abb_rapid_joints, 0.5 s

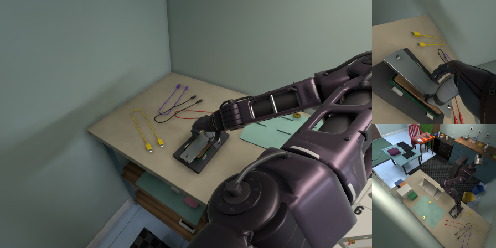R joints 47 117 -82 134 35 -31 55, 295 -427 901, 0 -19 -98, 100 -4 1, 40, tips 13 13 104, 20 67 105, 5 66 105, -8 34 51, -18 33 47. Torso joints 637. Base. Head -53 44. Camera 99 -68 1364, 43 -57 -70, -80 -60 0
MoveAbsJ [47.2,116.8,-81.7,133.6,34.9,-31.3,55.1], vmax, fine, tool0;
g_MoveTo 40.5;
Set_thumb [13.0,13.3,104.1];
Set_index [20.0,66.8,104.8];
Set_middle [5.1,65.8,104.6];
Set_ring [-8.3,34.2,51.4];
Set_little [-17.6,33.2,46.7];
Set_torso [636.7];
Set_base [0.0,0.0,0.0];
Set_head [-52.8,44.0];

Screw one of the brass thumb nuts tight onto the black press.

MoveAbsJ [46.4,117.8,-80.0,134.1,36.8,-31.1,54.1], vmax, fine, tool0;
g_MoveTo 49.7;
Set_thumb [13.0,8.3,105.1];
Set_index [20.0,70.8,105.8];
Set_middle [5.1,70.8,105.6];
Set_ring [-8.3,34.2,55.4];
Set_little [-17.6,33.2,49.7];
Set_base [-0.1,0.0,0.0];
